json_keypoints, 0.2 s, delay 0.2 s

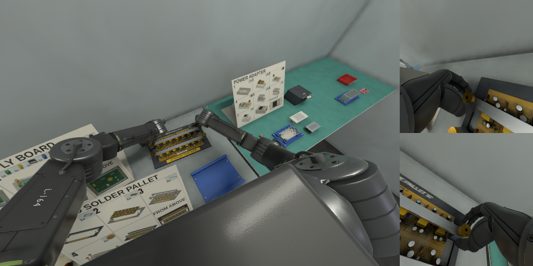R 577 -225 846, -1 -1 -100, 98 -18 -1, 33, tips 12 16 104, 20 61 105, 5 62 105, -8 34 50, -18 33 45. L 574 77 849, 0 0 -100, -53 -85 0, 20, tips 13 -22 104, 20 -54 105, 5 -55 105, -8 -34 54, -18 -33 48. Base. Camera 120 -31 1499, 52 -22 -83, -40 -92 0
{"right": {"points": [578.6, -223.6, 966.2, 551.5, -219.9, 846.4, 603.2, -229.3, 845.9], "thumb": [12.3, 16.4, 104.4], "index": [20.0, 61.0, 104.9], "middle": [4.9, 62.1, 104.8], "ring": [-8.2, 33.5, 50.1], "little": [-18.0, 33.3, 45.4]}, "left": {"points": [573.7, 76.9, 968.6, 563.2, 60.5, 848.5, 584.4, 94.1, 848.6], "thumb": [12.8, -22.2, 104.4], "index": [19.7, -54.1, 104.8], "middle": [4.8, -55.0, 104.8], "ring": [-8.3, -34.1, 54.1], "little": [-17.9, -33.1, 48.5]}, "base": [0.0, 0.0, 0.000]}

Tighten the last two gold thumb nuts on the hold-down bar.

{"right": {"points": [577.7, -227.6, 966.5, 559.3, -248.5, 846.8, 594.7, -208.1, 846.3], "thumb": [12.3, 15.8, 104.5], "index": [20.0, 62.5, 105.0], "middle": [4.9, 62.3, 104.7], "ring": [-8.2, 33.5, 55.1], "little": [-18.2, 32.9, 49.2]}, "left": {"points": [571.7, 79.0, 968.4, 558.9, 78.5, 848.5, 583.6, 79.0, 848.4], "thumb": [13.0, -34.3, 101.4], "index": [19.6, -50.2, 103.6], "middle": [4.8, -50.0, 102.8], "ring": [-8.3, -34.1, 52.1], "little": [-17.4, -32.9, 45.5]}, "base": [-0.1, 0.0, 0.000]}
